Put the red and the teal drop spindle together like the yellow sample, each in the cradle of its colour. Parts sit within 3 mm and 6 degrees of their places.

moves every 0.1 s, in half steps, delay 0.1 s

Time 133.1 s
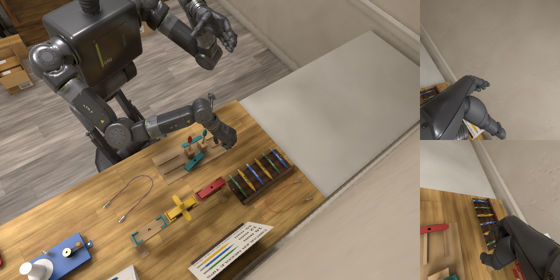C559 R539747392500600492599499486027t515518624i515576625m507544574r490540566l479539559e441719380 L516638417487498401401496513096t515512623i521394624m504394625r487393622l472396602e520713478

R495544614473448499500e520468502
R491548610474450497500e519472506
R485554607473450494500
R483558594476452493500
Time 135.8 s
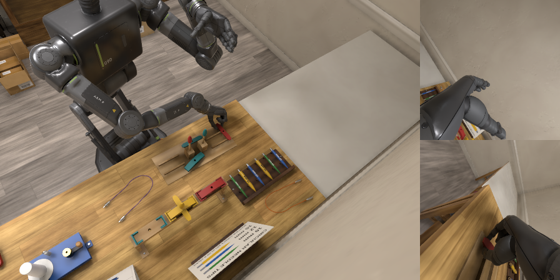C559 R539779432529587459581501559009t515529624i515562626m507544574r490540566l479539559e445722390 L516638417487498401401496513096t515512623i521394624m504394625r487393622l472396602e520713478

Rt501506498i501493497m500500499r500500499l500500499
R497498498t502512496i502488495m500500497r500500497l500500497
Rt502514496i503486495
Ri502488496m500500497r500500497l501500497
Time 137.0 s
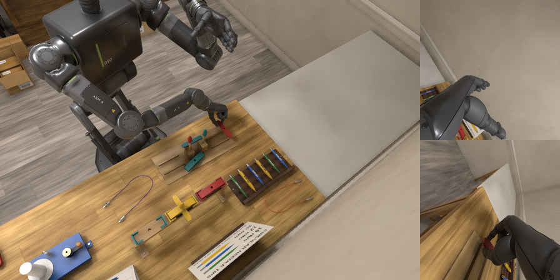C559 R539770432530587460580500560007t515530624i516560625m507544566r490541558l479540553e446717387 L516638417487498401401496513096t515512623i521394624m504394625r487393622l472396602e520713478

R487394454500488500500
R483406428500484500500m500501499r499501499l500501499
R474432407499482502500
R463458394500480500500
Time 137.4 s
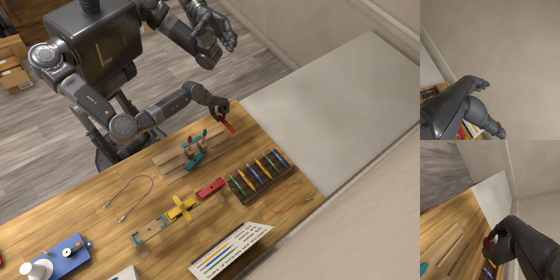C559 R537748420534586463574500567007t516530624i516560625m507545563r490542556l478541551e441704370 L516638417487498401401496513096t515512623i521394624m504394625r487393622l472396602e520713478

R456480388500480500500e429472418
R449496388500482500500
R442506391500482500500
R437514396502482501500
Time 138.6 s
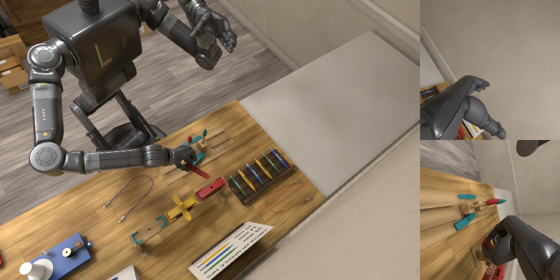C559 R503750362545586477547499588007t516530624i516560625m507545563r490542556l478541551e396700342 L515638416487499401401496513096t515512623i521394624m504394625r487393622l472396602e520713478

R499498481
R504498493499500502500
hold
hold
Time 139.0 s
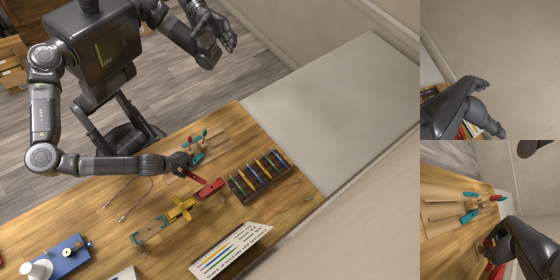C559 R501750357545587478545500589007t516530624i516560625m507545563r490542556l478541551e395701342 L516638416487499401401496513096t515512623i521394624m504394625r487393622l472396602e520713479

hold
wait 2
R501498503
hold
hold
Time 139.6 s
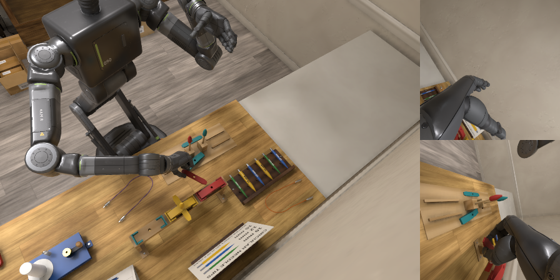C559 R501750357545587478545500589007t516530624i516560625m507545563r490542556l478541551e395701342 L516638416487499401401496513096t515512623i521394624m504394625r487393622l472396602e520713479

hold
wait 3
R503500506498508499500
R510500510498516499500
R514498515499524497500
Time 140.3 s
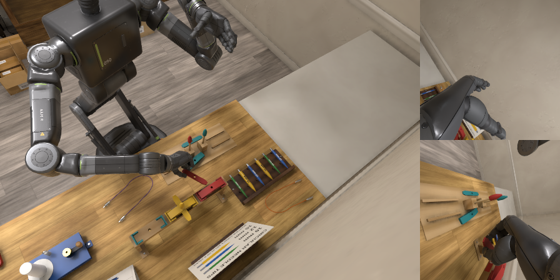C559 R502751358544586475548500588007t516530624i516560625m507545563r490542556l478541551e395701342 L516638416487499401401496513096t515512623i521394624m504394625r487393622l472396602e520713479

R516496516499528497500
R517496519498528496500
R519496520498530496500
R519498520498530496500
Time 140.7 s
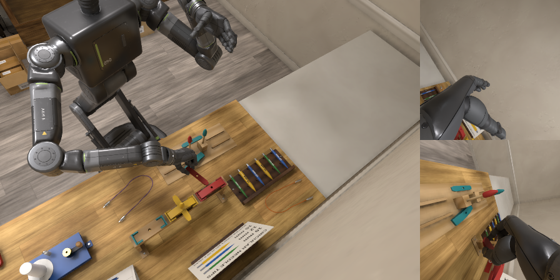C559 R506750361539585465566500575007t516530624i516560625m507545563r490542556l478541551e398700342 L516638416487499401401496513096t515512623i521394624m504394625r487393622l472396602e520713479

R518498517499530497500
R516498516499528497500
R514496512499524497500
R510496510499516497500
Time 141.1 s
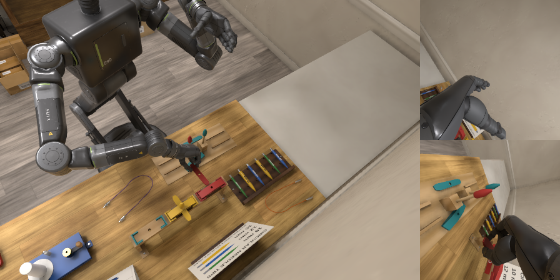C559 R509750364533584458580499560007t516530624i516560625m507545563r490542556l478541551e402703344 L516638416487499401401496513096t515512623i521394624m504394625r487393622l472396602e520713479

R505498507498512499500e511504504
hold
hold
hold
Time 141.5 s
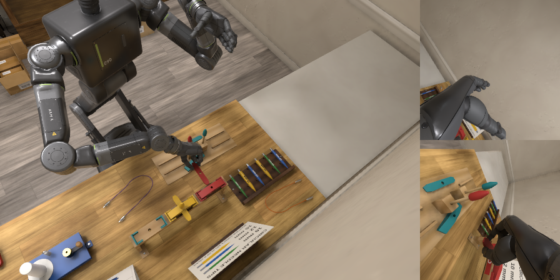C559 R510750364531584455583499556007t516530624i516560625m507545563r490542556l478541551e403704345 L516638416487498401401496513096t515512623i521394624m504394625r487393622l472396602e520713478

hold
hold
hold
R497500501
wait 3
R499496502
hold
hold
R501496503
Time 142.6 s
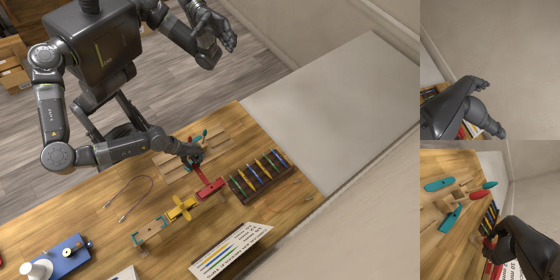C559 R510750364531584455583499556007t516530624i516560625m507545563r490542556l478541551e403704345 L516638416487498401401496513096t515512623i521394624m504394625r487393622l472396602e520713478

hold
hold
hold
R499498497
R501498494
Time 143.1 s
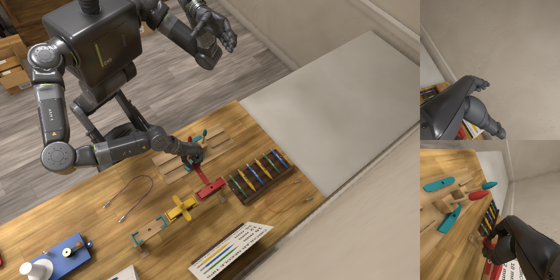C559 R510750364531584455583499556007t516530624i516560625m507545563r490542556l478541551e403703345 L516638416487498401401496513096t515512623i521394624m504394625r487393622l472396602e520713478

R503498490
R505498491
hold
hold
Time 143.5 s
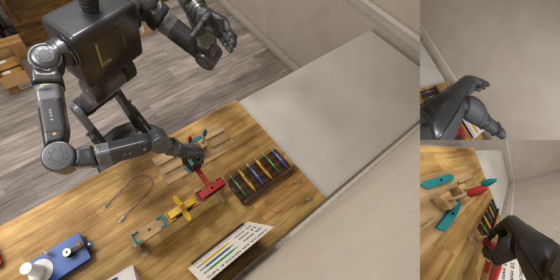C559 R511750362531584456583499556007t516530624i516560625m507545563r490542556l478541551e403703345 L516638416487499401401496513096t515512623i521394624m504394625r487393622l472396602e520713478

hold
R504498493
R511498485
R514498480
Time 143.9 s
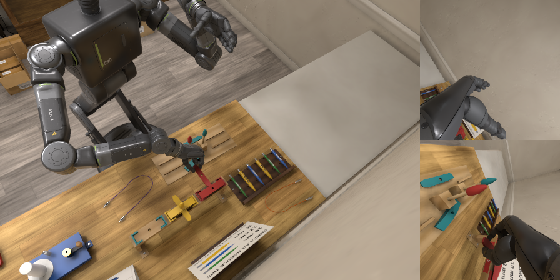C559 R512750361531584455583499556007t516530624i516560625m507545563r490542556l478541551e404703345 L516638416487498401401496513096t515512623i521394624m504394625r487393622l472396602e520713478

R514498480
R517498475
R520498472
R521498471
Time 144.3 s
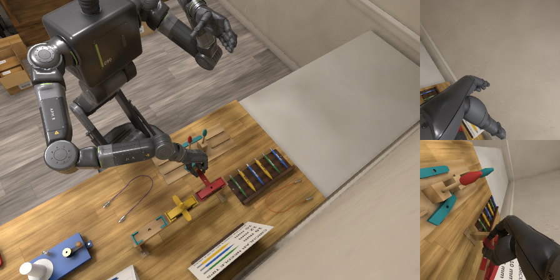C559 R516750356531584455583499556007t516530624i516560625m507545563r490542556l478541551e406702345 L516638416487499401401496513096t515512623i521394624m504394625r487393622l472396602e520713478

R520498470
R517498475
R514496480
R506496490
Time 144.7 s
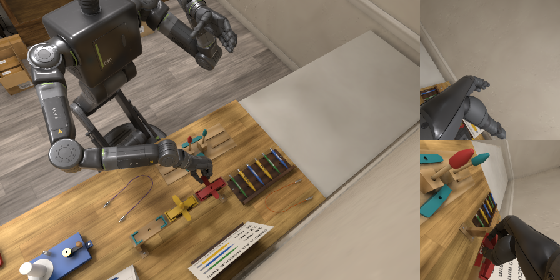C559 R520751350531584456583499556007t516530624i516560625m507545563r490542556l478541551e409701346 L516638416487499401401496513096t515512623i521394624m504394625r487393622l472396602e520713478

R501496498
hold
hold
R500498500t501506499i501493498
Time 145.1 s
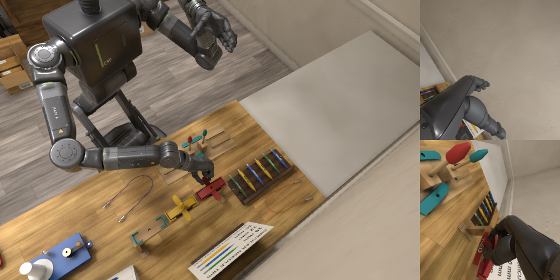C559 R521750349531584455583499556007t516530624i516560625m507545563r490542556l478541551e410701346 L516638416487498401401496513096t515512623i521394624m504394625r487393622l472396602e520713478

Rt499500500i500499500
Rt500499500i500501500
Rt500499500i500502500
Rt501498500i500502500
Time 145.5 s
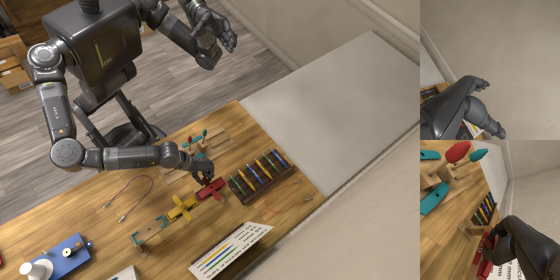C559 R521750349531584455583499556010t515528624i516562626m507545563r490542556l478541551e410701346 L516638416487498401401496513096t515512623i521394624m504394625r487393622l472396602e520713478

Ri500503500
Rt500494500i500507500m500498503r500500503l500500502
Rt499500500i499502500m500498505r500499504l500499503
R492484509t499496500i499506500m500498507r501497505l501498506
